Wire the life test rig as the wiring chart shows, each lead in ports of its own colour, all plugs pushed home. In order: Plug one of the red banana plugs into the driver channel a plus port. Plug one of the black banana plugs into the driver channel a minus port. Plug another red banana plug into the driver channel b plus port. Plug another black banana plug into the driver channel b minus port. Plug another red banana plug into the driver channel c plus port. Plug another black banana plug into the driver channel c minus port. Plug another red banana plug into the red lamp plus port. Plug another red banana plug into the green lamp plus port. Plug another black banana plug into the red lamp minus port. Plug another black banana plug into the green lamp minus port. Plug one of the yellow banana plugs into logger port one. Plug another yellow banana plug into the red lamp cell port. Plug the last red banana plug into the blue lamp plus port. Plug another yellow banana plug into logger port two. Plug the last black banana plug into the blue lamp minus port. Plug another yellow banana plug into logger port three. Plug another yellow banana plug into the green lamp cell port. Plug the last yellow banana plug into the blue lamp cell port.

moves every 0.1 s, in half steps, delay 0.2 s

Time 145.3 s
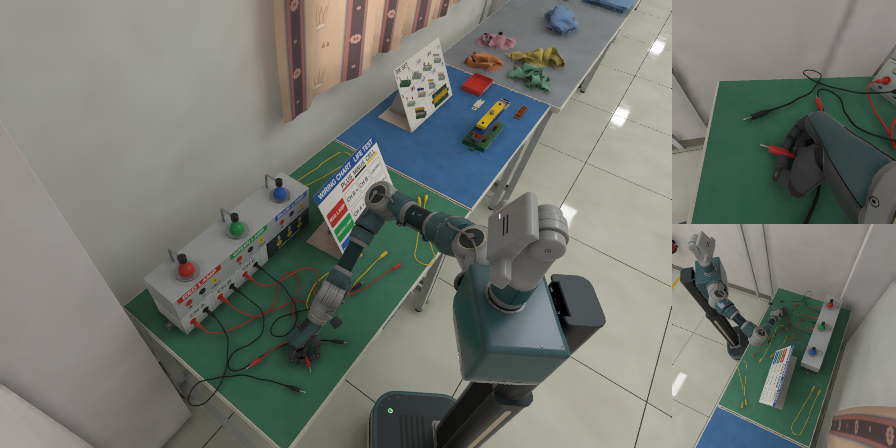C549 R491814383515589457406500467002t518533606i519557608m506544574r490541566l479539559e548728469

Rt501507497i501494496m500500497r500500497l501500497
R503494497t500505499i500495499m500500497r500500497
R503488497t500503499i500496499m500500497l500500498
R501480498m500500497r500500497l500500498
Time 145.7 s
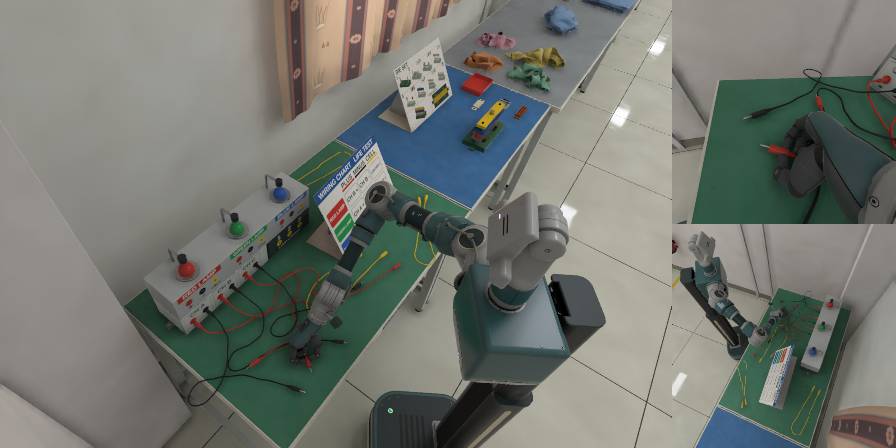C549 R491814383515589457406500467000t518535605i519557607m506544570r490540562l479539556e548728469

R503476499m500500497l500500498
R502472501t500505498i500495497m500500497r500501497l500501498
R499470502
R500480500m500500497r500501498l500501498
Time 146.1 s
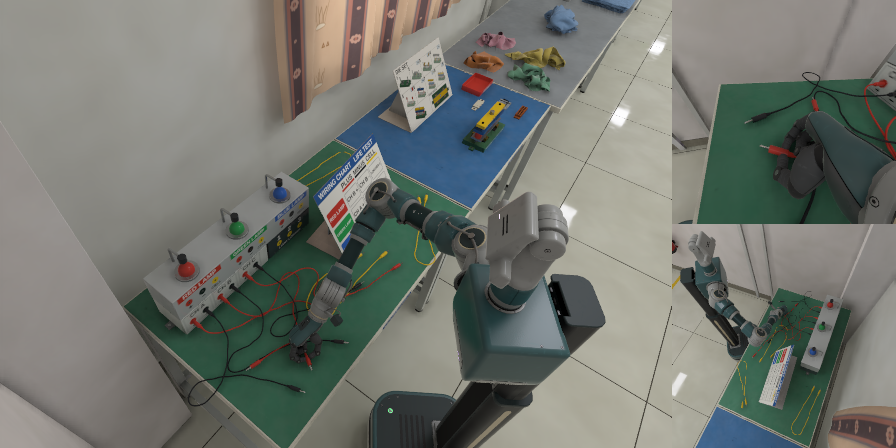C549 R491809383515589457406500467000t518535606i519557608m506544566r490541559l479540553e548725470

R503492499
hold
Ri501495498m500501499r499501499l500501499
hold
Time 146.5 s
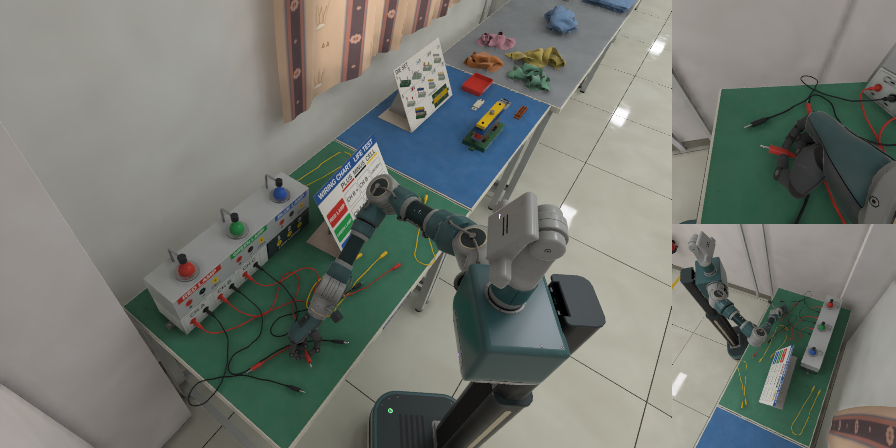C549 R491807383515589457406500467000t518535606i519556608m506544563r490541557l478541551e548723471

hold
hold
R499500496
hold
hold
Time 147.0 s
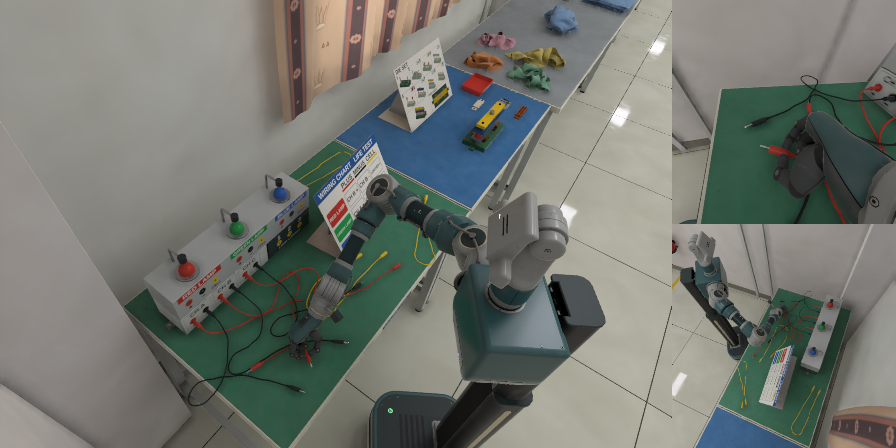C549 R491807383515589457406500467001t518535606i519556608m506545562r490542556l478542551e548723471

hold
R500484500501508496500e501490504
R497470501502516492500
R489458501499524489500
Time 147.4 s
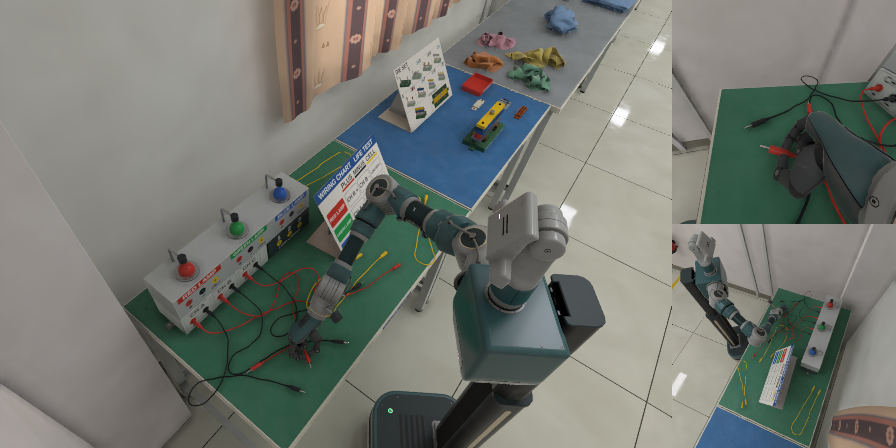C549 R491806383515589457405501469001t518535606i519556608m506545562r490542556l478542551e548723471

R482458503498530487500
R476460503497534484500
R474466502495536484500
R472470503492534485500
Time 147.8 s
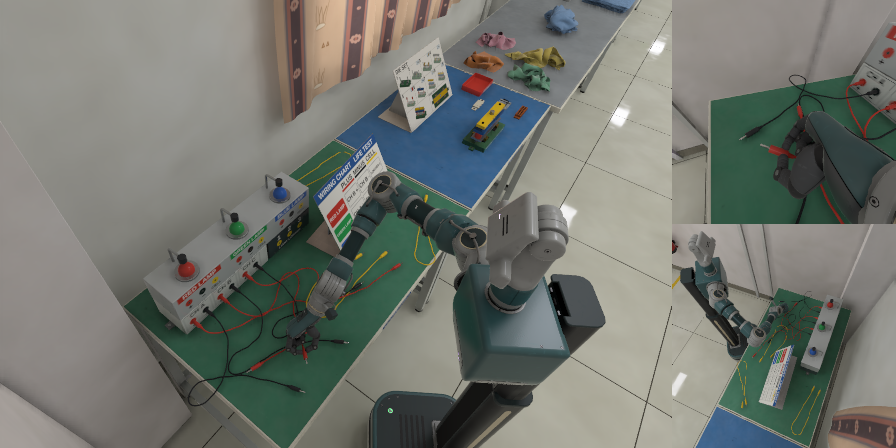C549 R488799384514587454401508485001t518535606i519556608m506545562r490542556l478542551e549722472

R471474505492534485500
R471476505492534487500
R472478503491534489500t502505498r500501500
R472480503489536488500
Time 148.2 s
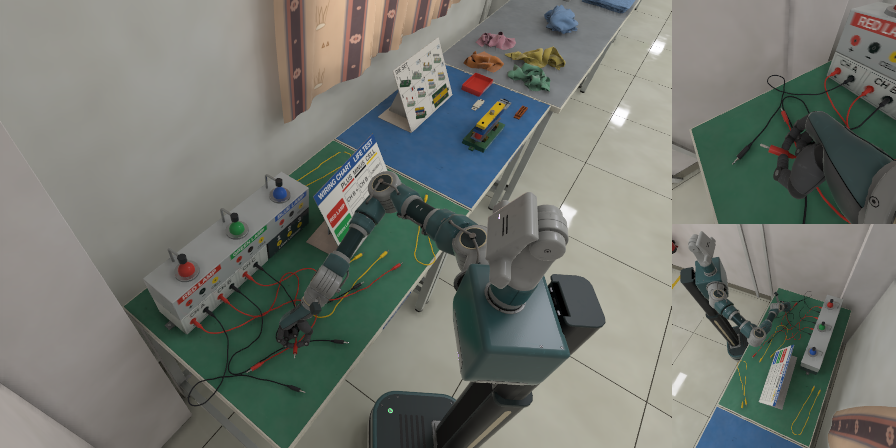C549 R481792385511583446402519510001t518535606i519556608m506545562r490542556l478542551e548722471

R471482505489536488500
R471482505489534490500
R472482503490534491500
R472484503490536491500
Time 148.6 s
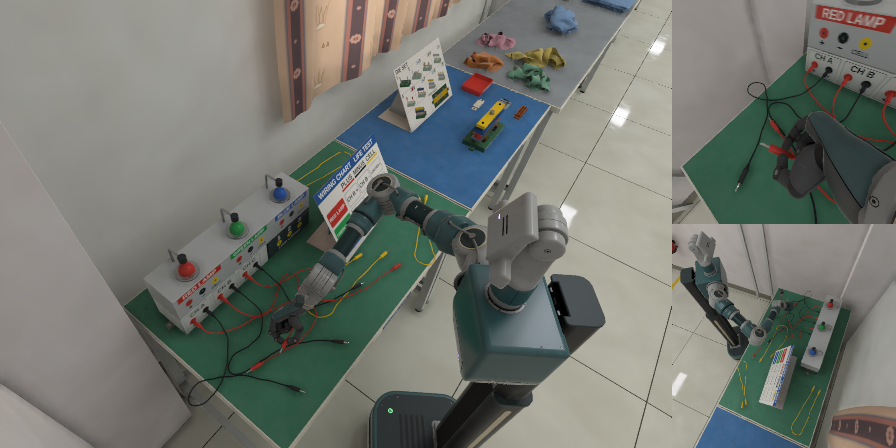C549 R474788386501577437411529534001t519535606i519556608m506545562r490543556l478542551e547723470

R470486503490536492500e487502489
R469486505490536492500
R469486505488536492500
R471488505488536492500
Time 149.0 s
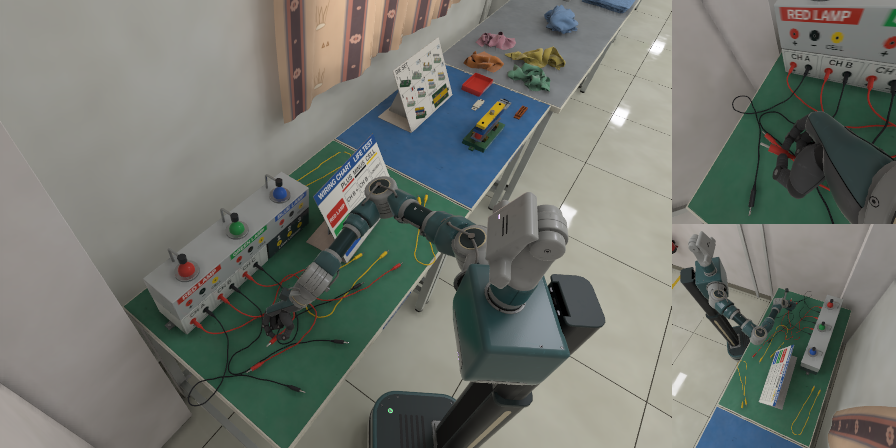C549 R468785387490573433422537551001t519535606i519556608m506545562r490543556l478542551e545724468

R472488503489536494500
R472488503489536494500
R469488505489536494500
R469490505489536494500
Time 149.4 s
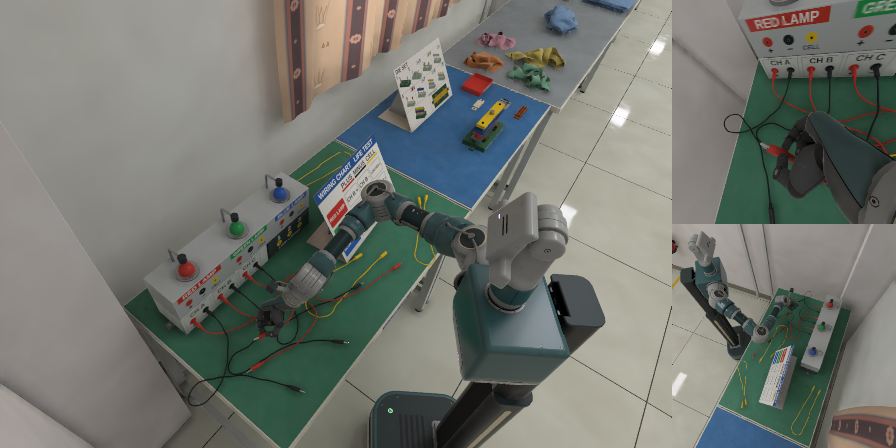C549 R461782388476568431440545566001t519535606i519556608m506545562r490543556l478542551e542726465

R469490505491536495500
R467490504491536495500
R467490504489536494500
R467492504489536494500
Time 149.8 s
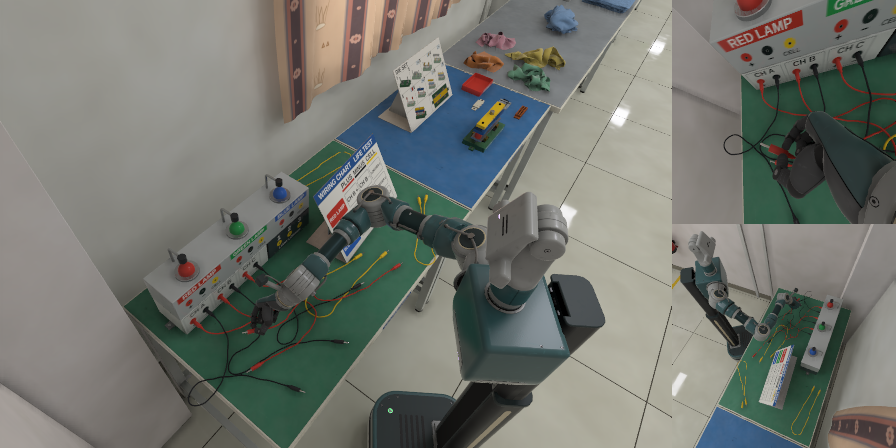C549 R453780390461564434460552575001t519535606i519556608m506545562r490543556l478542551e539728461

R465492505489538494500
R465492505489538494500t500504499i501494497
R465492505489536494500
R464494507489536494500
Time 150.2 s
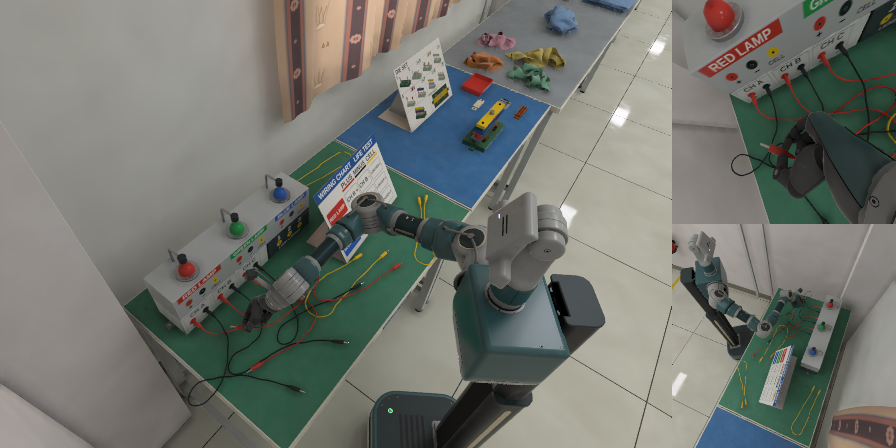C549 R445779391446561442483560578001t519535606i519556608m506545562r490543556l478542551e534730456

R461494509489536494500
R460496508489536494500
R458498507487536494500
R455498509485536493500
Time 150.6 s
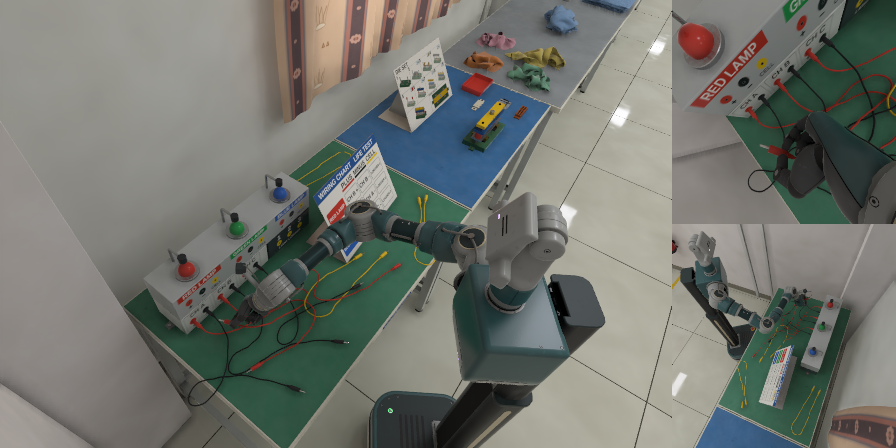C549 R437778394435559452506566575001t518534607i519556608m506545562r490543556l478542551e529731449

R455498510486534491500
R452500512486534491500
R451504514483532493500
R457508516485528495500
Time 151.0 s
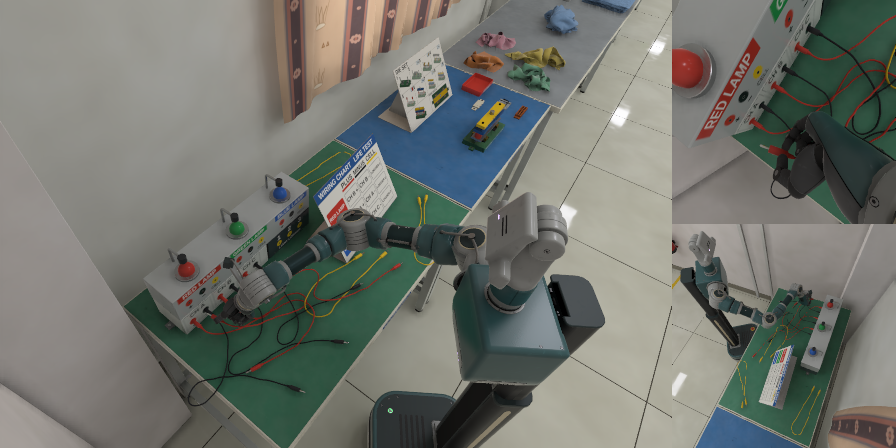C549 R427778397428559464527572564001t518534607i519556608m506545562r490543556l478542551e523731440

R465508516488524498500t501505498i501495497
R475508511492518499500
R484506510496512501500
R492502504497506501500
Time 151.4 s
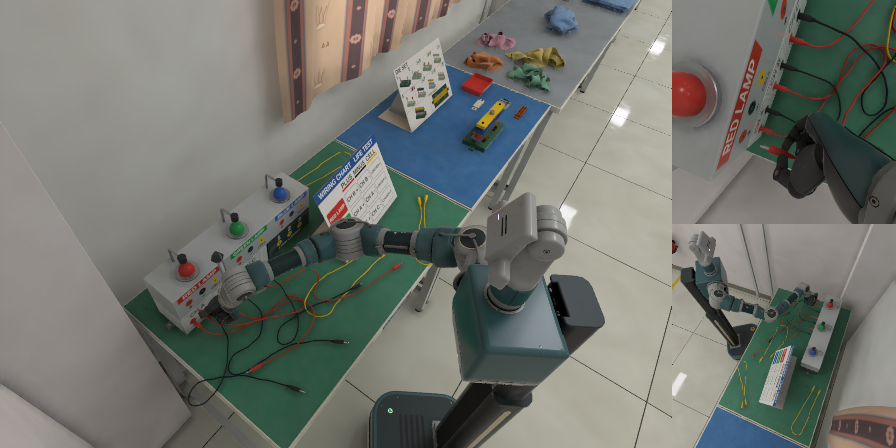C549 R417780401423558473541577548001t518534607i519556608m506545562r490543556l478542551e519730432

hold
hold
hold
hold
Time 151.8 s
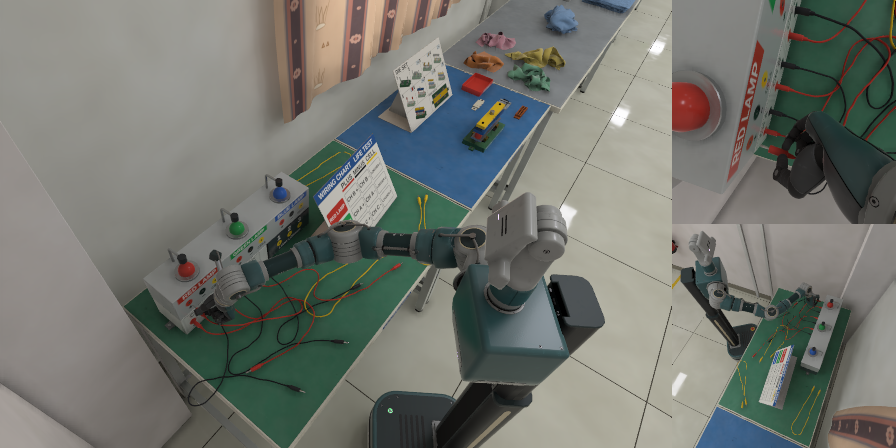C549 R416780401422557474542578546001t518534607i519556608m506545562r490543556l478542551e519730431

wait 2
R497500503500496500500
R493500508498492499500
R491500510
R494498506500496500500
R495498503
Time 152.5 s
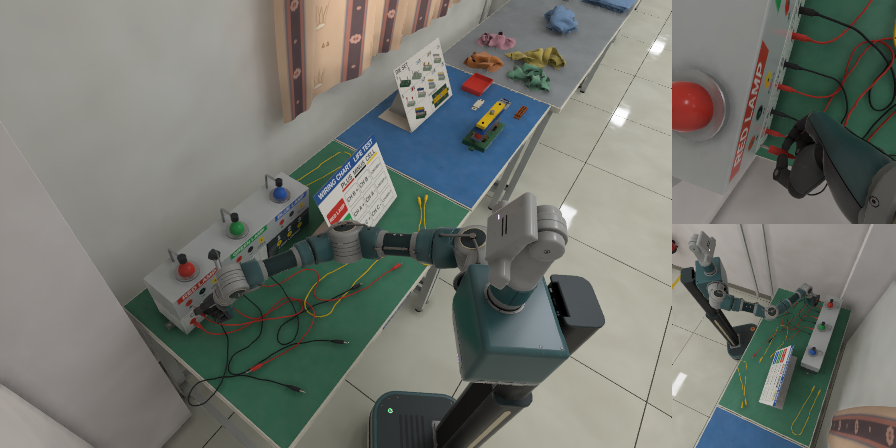C549 R415780403423557471541578547001t518534607i519556608m506545562r490543556l478542551e518729431

R495498503
R495498503
R497498503
R497498503
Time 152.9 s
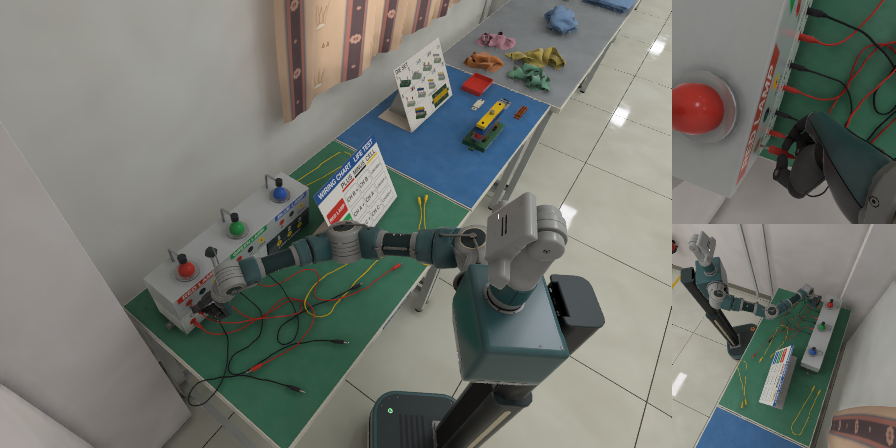C549 R413781404424557470540578548001t518534607i519556608m506545562r490543556l478542551e518729430

R497498503
hold
hold
Rt501506497i501494496
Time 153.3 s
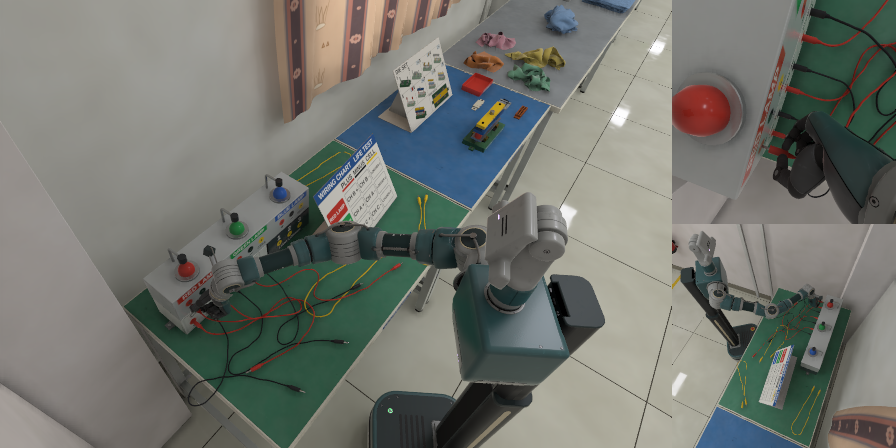C549 R412781405424557470540578548001t518534606i519556608m506545562r490543556l478542551e517728429

Rt501506498
R500498500t502508496i502492495m500500501l500500501
R496498505t503513493i503488492
R492496512t503519489i504483488
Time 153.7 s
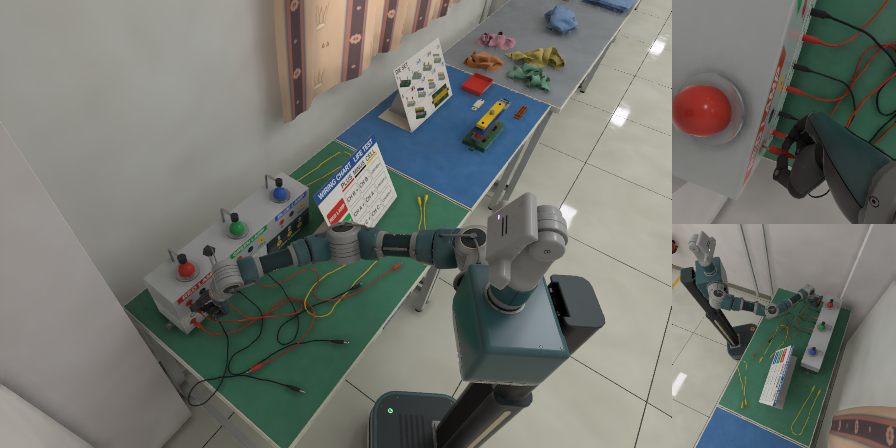C549 R412780405424557470540578548001t518535606i519556608m506545563r490543556l478542551e517728429

R491496516t503521488i504481486
R491498514t504521487i505480485
R491498516l501500500
R490498518
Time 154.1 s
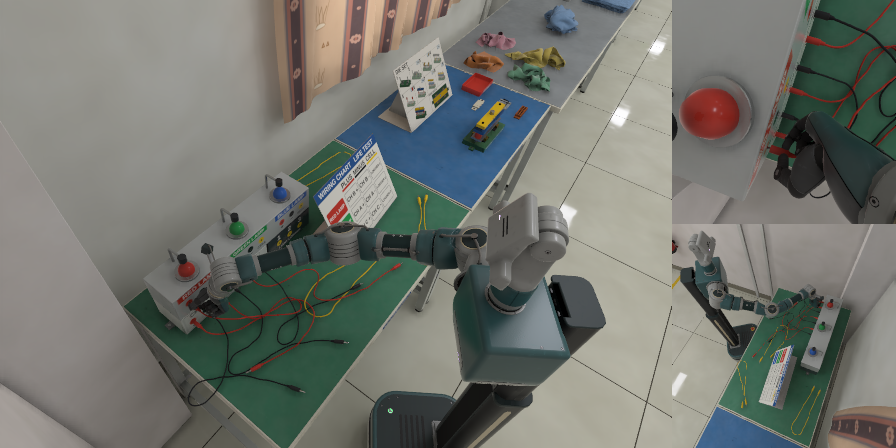C549 R411780406424557470540578548000t517536606i519556608m506545563r490543556l478542551e517727428

R489498522
R488498523
hold
R494498519t504521487m500500499
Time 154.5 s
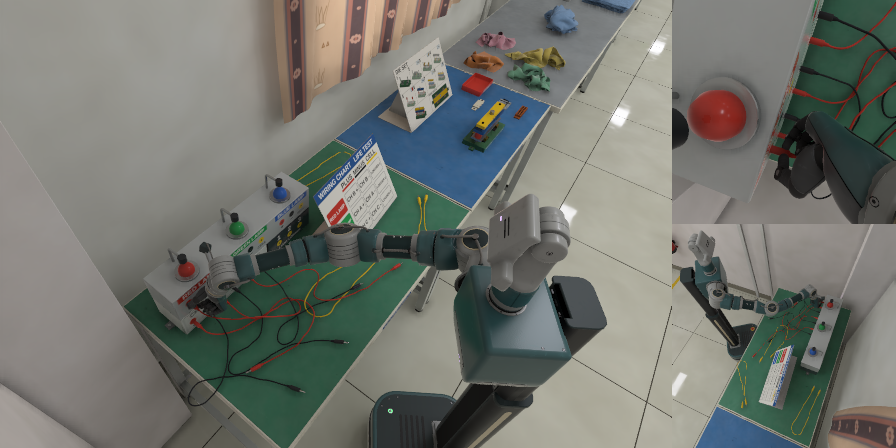C549 R409780407424557469540578548000t516536606i518556608m506545563r490543556l478542551e516727426

hold
hold
R500500506t504516491i504484489
R504500495t502506498i501494497
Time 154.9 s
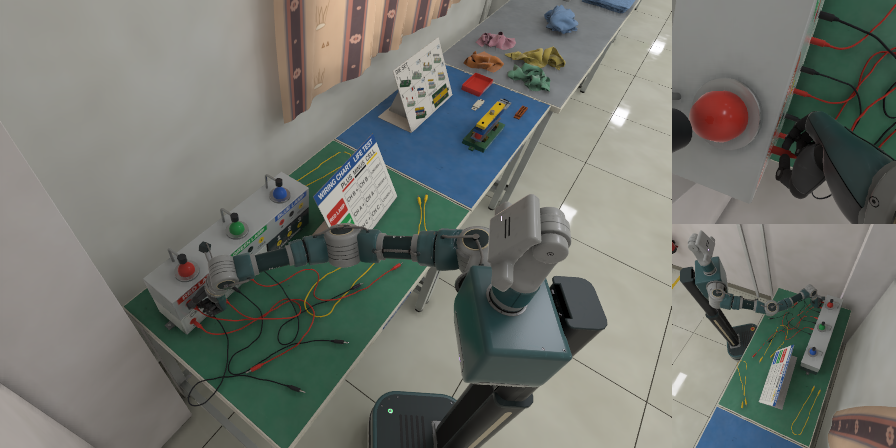C549 R409780407424557470540578548000t515536606i518556609m506545562r490543556l478542551e516726426

R506500496t501499500i500501500
R507496498i500501500
R518482502503498499500t501499500
R534466498505494497500t500499500i500502500
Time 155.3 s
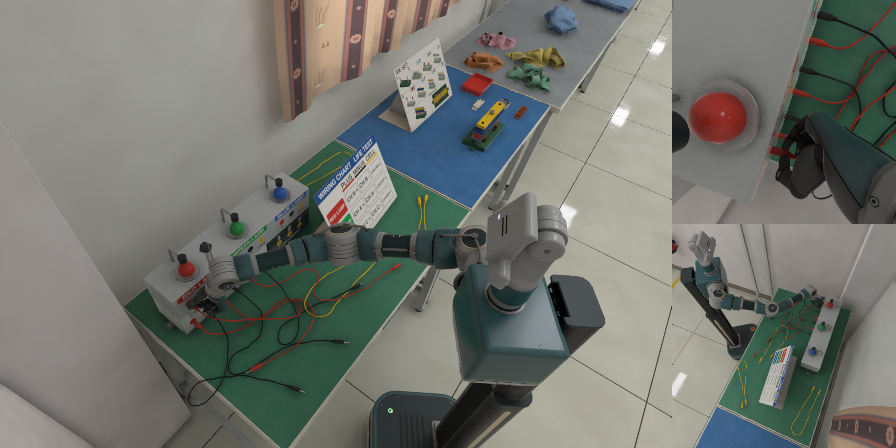C549 R410780408424557471540578547001t515535606i518557609m506545562r490543556l478542551e516727427

R552444483510492495500t500495500i499505500m500500501
R560430463520490492500t501494501i499508499m500499506r500500503l500500503
R560430444528492492500t501496500m500499508r500498506l500499504
R561442434532494493500i500503499m500499507r500499503l501497504
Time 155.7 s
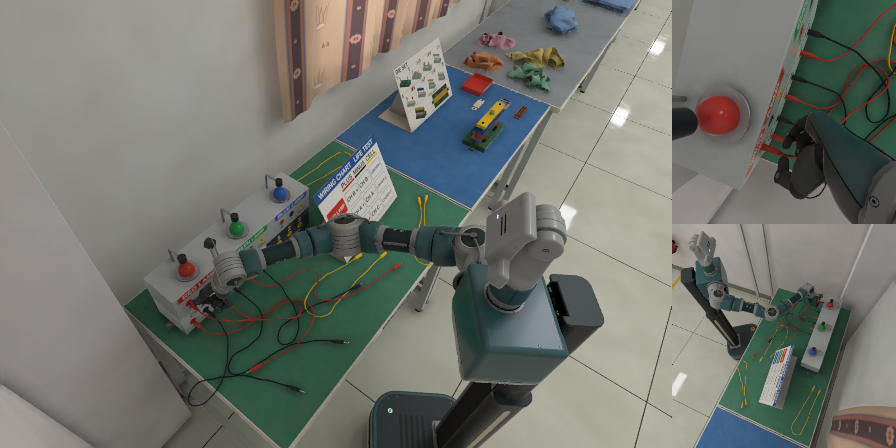C549 R418770405427562471540573555008t516530606i518562608m506544564r490543557l478542552e518724436

R558458433535496497500t501500500m500500506r500498505l501498504
R554470438537496497500l501499504
R551484441538494500500r500498503l500500503
R550494445537492504500r500500502e484486465
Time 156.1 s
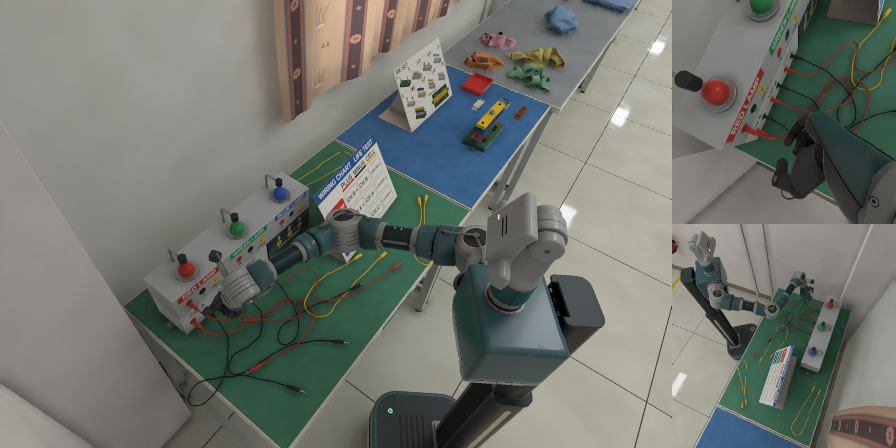C549 R430761393430569485540556572011t517529606i518565608m506543573r490541564l479539558e516720432

R548502450534488505500m500500501l500500501e486480472
R546508456532484504500e487474477
R544516462530480504500e489474482
R543522466528478505500e490474484
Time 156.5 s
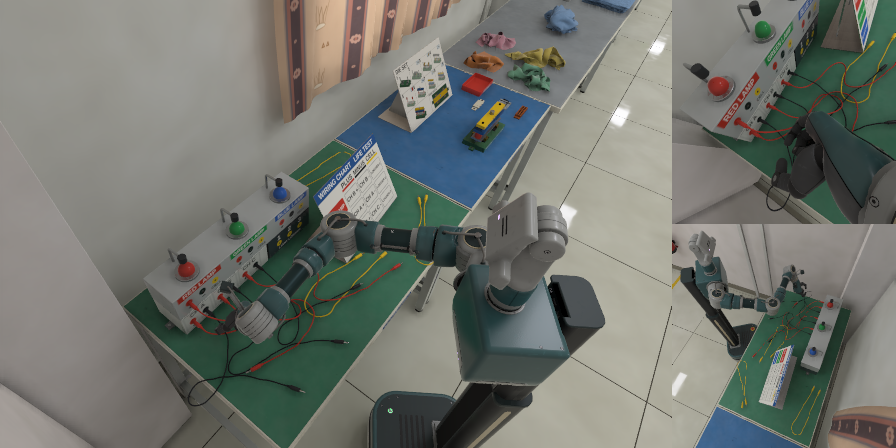C549 R440761382428569497530535589011t517529606i518565608m506543574r490540566l478539560e513716427

R541526471526476504500e493474489
R539530477524472504500e494478492
R537534483520470502500e499490502
R536536486517468499500
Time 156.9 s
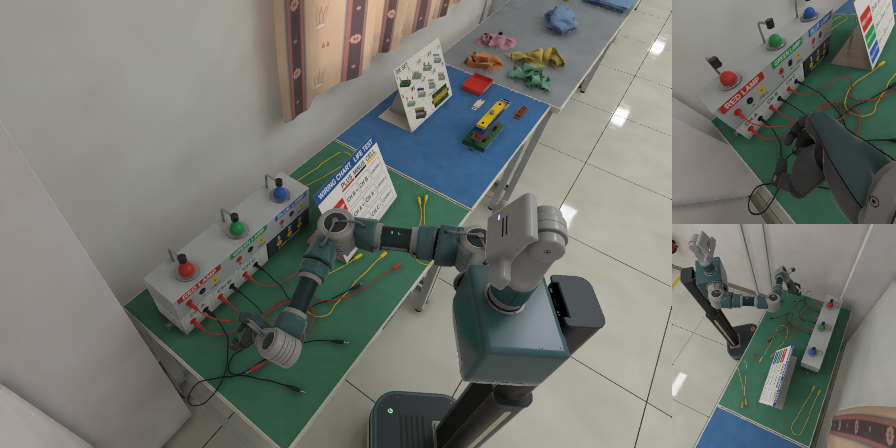C549 R448767377426567496511518598011t517529606i518565608m506543574r490540566l479539560e511711425

R534538492515468499500
R532538493514466496500
R528540497513466494500
R525540500513466494500
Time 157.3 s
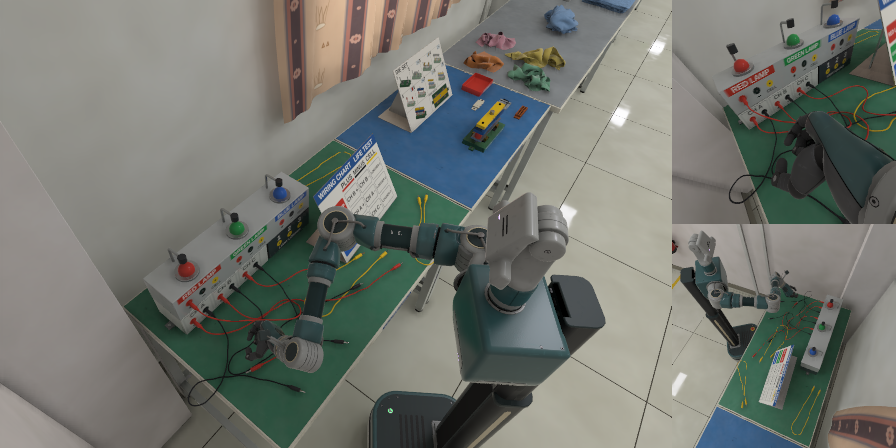C549 R453774375429569488491509599011t517529606i518565608m506543574r490540566l479539560e512711427

R525542502511466491500
R522544503512466489500
R519544506511468485500
R516546509511470485500
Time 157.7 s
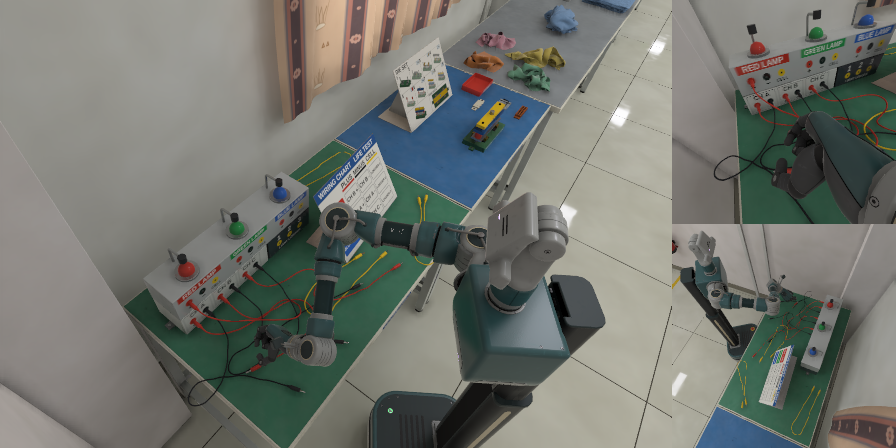C549 R458783376438575478468502595011t517529606i518565608m506543574r490540566l479539560e514712432

R513546511512470483500
R511548512513470481500
R503544511510476482500
R499542508509482484500
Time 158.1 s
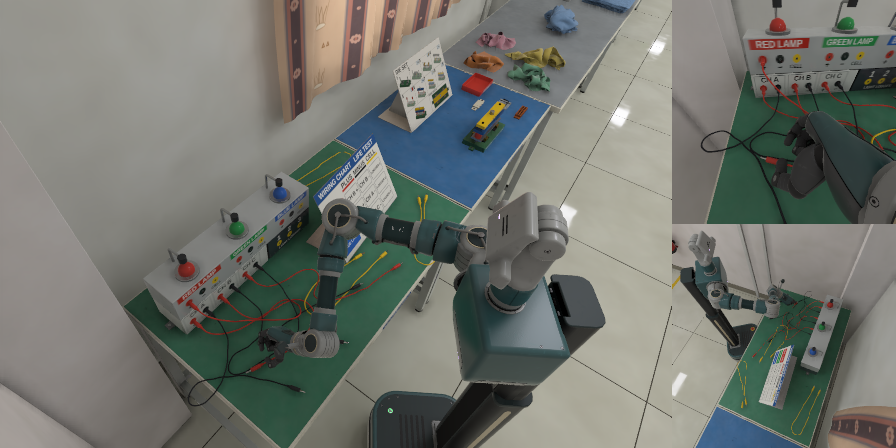C549 R461794378453584473448499586011t517529606i518565608m506543574r490540566l479539560e516711436

R496538505506488489500
R496530501504492493500
R498516499
R498504499
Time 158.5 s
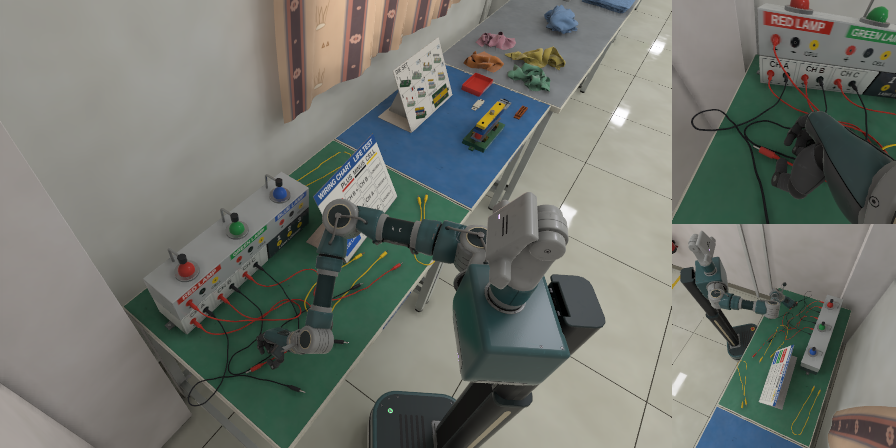C549 R460802380464589473440500580011t517529606i518565608m506543574r490540566l479539560e516713436

hold
hold
R496504494500504500500
R488512492500510500500
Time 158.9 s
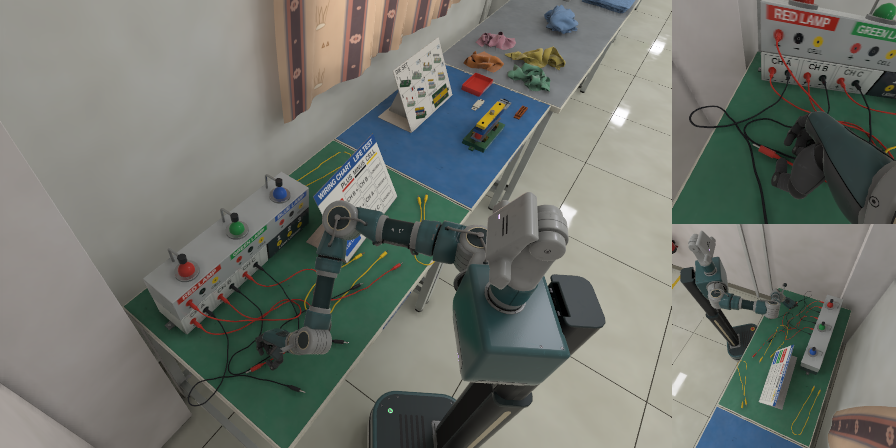C549 R460803380464589473440500580011t517529606i518565608m506543574r490540566l479539560e516713436

R480520489500512500500
R480524489500512500500
R483528493499512502500
R487530494499510502500
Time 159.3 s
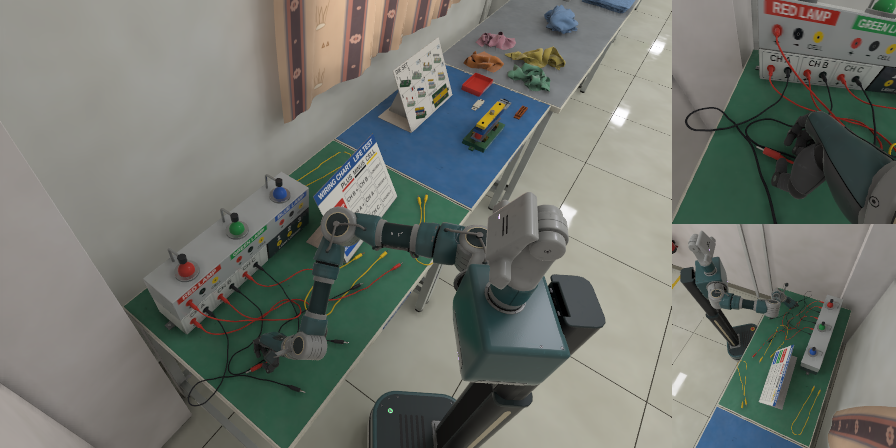C549 R456807378462589476447500585011t517529606i518565608m506543574r490540566l479539560e515717431

R493528496
R497524497
R501518498
R503512499
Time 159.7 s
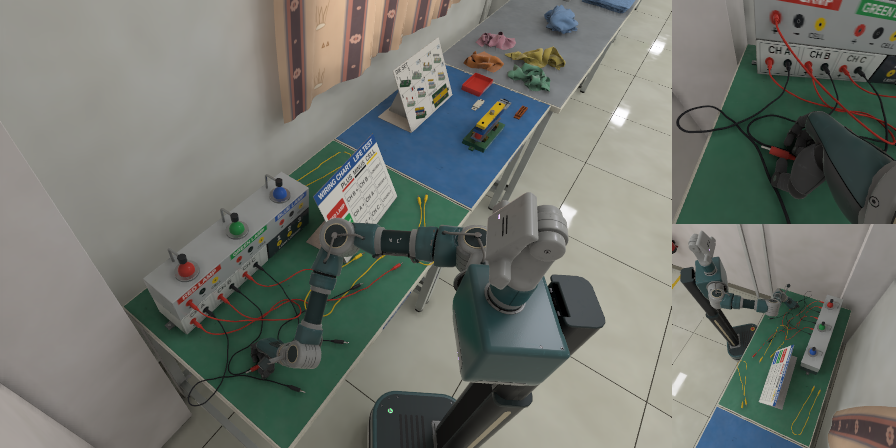C549 R454812378461589477449500586011t517529606i518565607m506543574r490540566l479539560e514722427

hold
R503512499501500498500i499500501
Ri499500502
hold
